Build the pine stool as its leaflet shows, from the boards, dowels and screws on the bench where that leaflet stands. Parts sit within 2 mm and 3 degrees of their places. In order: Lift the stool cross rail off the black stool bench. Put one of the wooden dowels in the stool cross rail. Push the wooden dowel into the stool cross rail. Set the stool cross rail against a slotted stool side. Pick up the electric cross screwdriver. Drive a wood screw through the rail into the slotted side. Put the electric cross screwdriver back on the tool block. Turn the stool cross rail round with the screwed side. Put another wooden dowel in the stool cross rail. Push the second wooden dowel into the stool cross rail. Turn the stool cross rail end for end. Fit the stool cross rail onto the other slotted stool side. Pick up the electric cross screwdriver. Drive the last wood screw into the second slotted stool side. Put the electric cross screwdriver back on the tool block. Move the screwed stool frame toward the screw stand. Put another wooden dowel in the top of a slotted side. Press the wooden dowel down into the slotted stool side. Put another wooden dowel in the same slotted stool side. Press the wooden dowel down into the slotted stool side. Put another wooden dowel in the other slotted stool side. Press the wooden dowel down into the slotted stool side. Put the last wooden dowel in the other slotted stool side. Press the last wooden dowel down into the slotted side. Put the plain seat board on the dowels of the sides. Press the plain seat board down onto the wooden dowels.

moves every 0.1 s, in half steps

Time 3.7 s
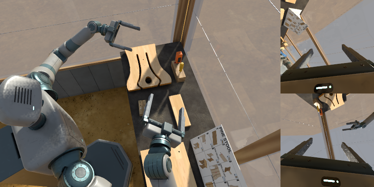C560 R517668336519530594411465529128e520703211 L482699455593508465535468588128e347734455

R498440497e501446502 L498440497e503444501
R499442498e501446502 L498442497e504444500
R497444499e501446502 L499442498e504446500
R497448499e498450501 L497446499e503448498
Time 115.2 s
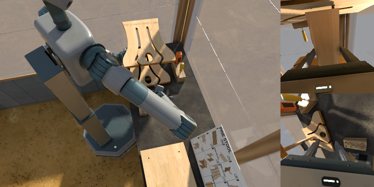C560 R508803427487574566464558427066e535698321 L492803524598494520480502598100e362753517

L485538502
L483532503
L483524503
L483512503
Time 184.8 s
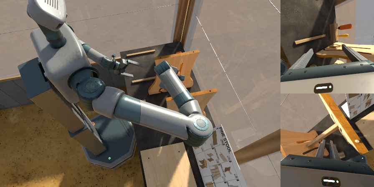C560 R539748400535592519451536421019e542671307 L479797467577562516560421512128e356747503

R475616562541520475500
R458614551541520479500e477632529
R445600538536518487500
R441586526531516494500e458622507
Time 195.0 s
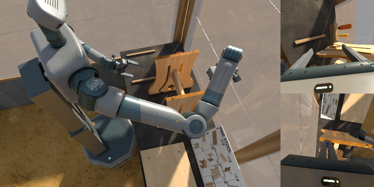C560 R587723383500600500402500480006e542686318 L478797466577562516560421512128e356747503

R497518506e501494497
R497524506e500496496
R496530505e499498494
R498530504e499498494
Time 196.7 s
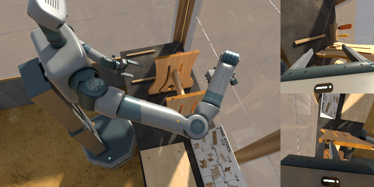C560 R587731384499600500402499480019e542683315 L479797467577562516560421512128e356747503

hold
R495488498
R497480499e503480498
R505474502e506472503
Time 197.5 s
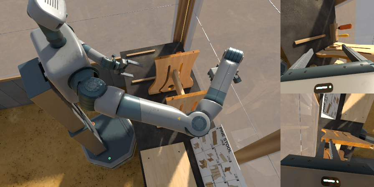C560 R590728385499600500402499481019e543679316 L478797466577562516560421512128e356747503

R505524502
R501530502
R500538500
R500542500
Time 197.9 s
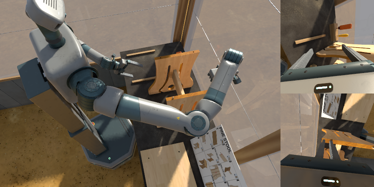C560 R590730385500600500402500481019e543679317 L478796466577561516560421512128e356747503

R500542500
hold
hold
hold
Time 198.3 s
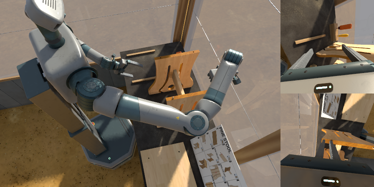C560 R590731385499600500402499481019e543680317 L478797466577561516560421512128e356747503

R500524500
R496512500
R491496505502496496500
R480486514504492491500
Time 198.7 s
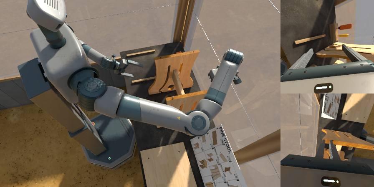C560 R591730385500600500402500480019e543680317 L479797466577562516560421512128e356747503

R464490530507486480500
R449504545509480472500
R436530557511472462500
R426556565512466456500e479542463
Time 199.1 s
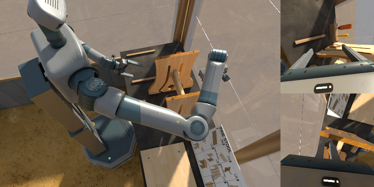C560 R583733392516599505407517469019e542683312 L478796466577561516560421512128e356747503

R418576567515464453500e475552464
R414582567515462453500e473558469
R407582564516462452500e470566471
R404580561515462453500e469572481
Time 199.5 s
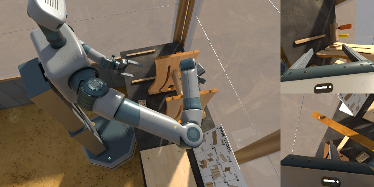C560 R570746403540590518423543453019e537691307 L478797466577562516560421512128e356747503

R399580557513462458500e467576486
R394582553511462462500e466578496
R392584545507462471500e467576503
R389586540501464477500e470572508
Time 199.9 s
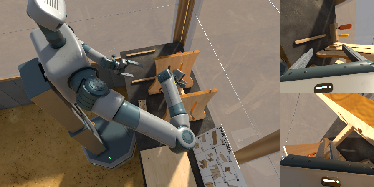C560 R554760411552579531445559442019e532704306 L478797466577562516560421512128e356747503

R388588533497464483500e469568515
R386590530493464488500e471564518
R386592521491464492500e471560518
R384594515488464495500e472556520
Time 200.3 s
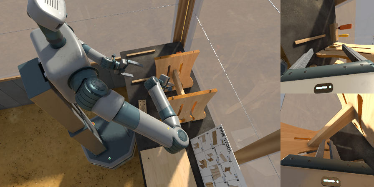C560 R536774416551577539462560430019e527714309 L478797466577562516560421512128e356747503

R383596509485466502500e475550521
R382598502479464507500e479544528
R381600493471464514500e486534536
R382602486465464520500e494528542
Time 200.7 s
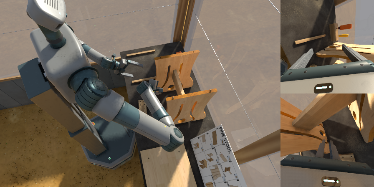C560 R518791416540584538475550417019e524722313 L478797467577562516560421512128e356747503

R382602475461464524500e497522548
R384602465458464528500e501520550
R387600454457462529500e500516548
R392600444455462530500e499516547
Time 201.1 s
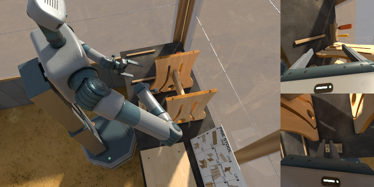C560 R499808411520595523488526404019e523726320 L478797467577562516560421512128e356747503

R402596436457462529500e497516543
R413590432460466527500e496516537
R433578439467472523500
R451562450475480516500
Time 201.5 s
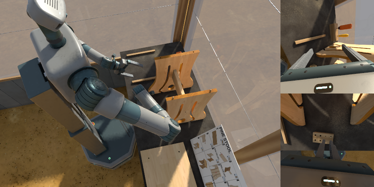C560 R486822401504600505504505400019e522729326 L478797467577562516560421512128e356747503

R471544468485486511500
R483528482
R493514492
hold
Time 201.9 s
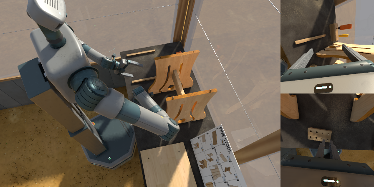C560 R484827398501600500508500400019e521730328 L478797467577562516560421512128e356747503

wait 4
R501500497
hold
hold
hold
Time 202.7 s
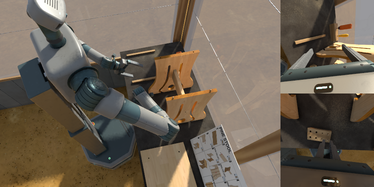C560 R484827398500600500508500400019e521730327 L478797467577562516560421512128e356747503

R499504498
R499512498
R499524498500502500500
R497534499
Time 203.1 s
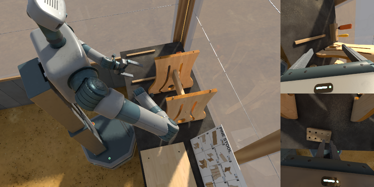C560 R484830398500600500508500400019e520731327 L478797467577562516560421512128e356747503

R497538499
R499538498e492510509
R500530500
R499520498500500500500
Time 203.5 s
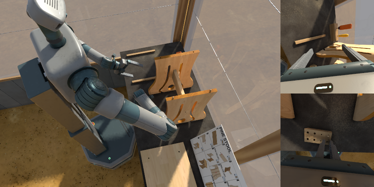C560 R484835398500600500508500400019e519733328 L478797467577562516560421512128e356747503

R499510498
hold
hold
hold
R497500499500500500481
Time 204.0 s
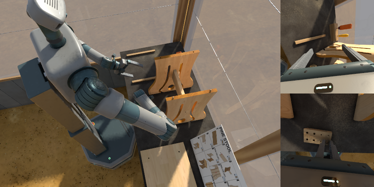C560 R484836397500600500508500400019e518733329 L478797467577562516560421512128e356747503

hold
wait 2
R499498498
R499492498
R500484500
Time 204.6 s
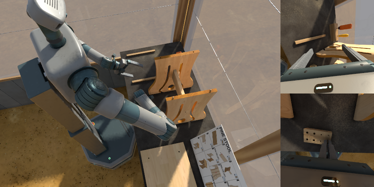C560 R484836397500600500508500400006e518733329 L478797467577562516560421512128e356747503

R504464502503500498500
R510446506506500494500
R523422517513500490500
R538404527519498485500e527464475
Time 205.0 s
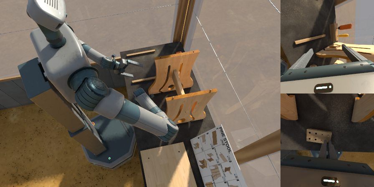C560 R485831398502600502508502400006e520731326 L478797467577561516560421512128e356747503

R554388538527498475500e530458472
R565380546532498471500e529456470
R574374554536498466500e524458470
R579372559537498463500e521462472
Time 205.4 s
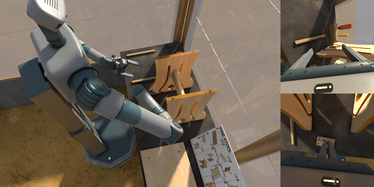C560 R493813404514598516510515402006e525724322 L478797467577561516560421512128e356747503

R584370558538498462500e520464475
R584370558536498461500e520466482
R585372557532498463500e524462489
R584372558528498468500e525458500
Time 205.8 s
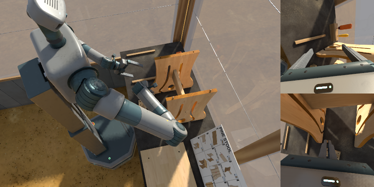C560 R508790415535586537517533407006e528718318 L478797466577562516560421512128e356747503

R584374558520498475500e533450509
R583376557512498481500e539442520
R583380554506498485500e544434528
R582382555e545426534
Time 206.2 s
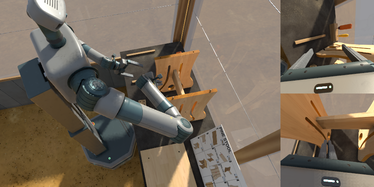C560 R522771424544578545522539411006e534709320 L478797467577561516560421512128e356747503

R582384555497498495500e545418539
R581386553495498498500e542412543
R581386553490498503500e542404545
R581390553484498509500e540400551
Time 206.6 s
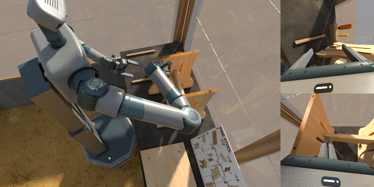C560 R536753433545578543524536410006e541696327 L478797467577562516560421512128e356747503

R582392552479498516500e535394563
R580396551473498525500
R580398551468498529500
R578400552466498533500
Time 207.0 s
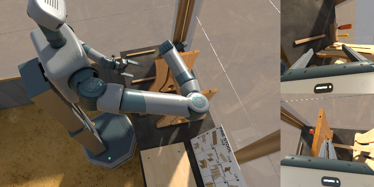C560 R550736441535588532521526406006e546679337 L478797467577561516560421512128e356747503

R578408552467498535500
R578418552467498535500
R575438552469496534500
R571456549472496532500
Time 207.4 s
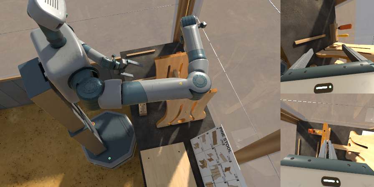C560 R563723450516598515519511402006e547666356 L478797467577562516560421512128e356747503

R566476543476498527500
R555494536480498521500
R542506525486500515500
R526512513491500508500
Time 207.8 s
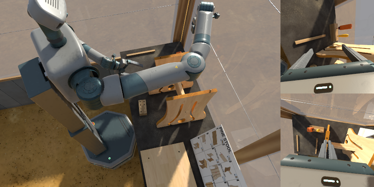C560 R572721456502600504520503402006e543662375 L478797467577562516560421512128e356747503

R513512502
hold
hold
hold
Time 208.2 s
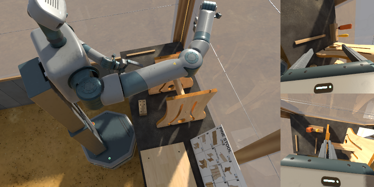C560 R574722458500600501519501402006e542662379 L478797467577561516560421512128e356747503

hold
R499500498
hold
R496502498
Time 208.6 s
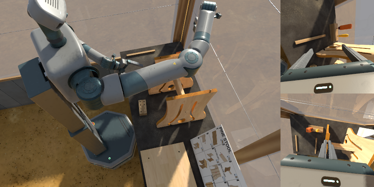C560 R575723458500600500519500402006e541662379 L478797467577562516560421512128e356747503

R496506498
R494516497
R492524498
R492530498
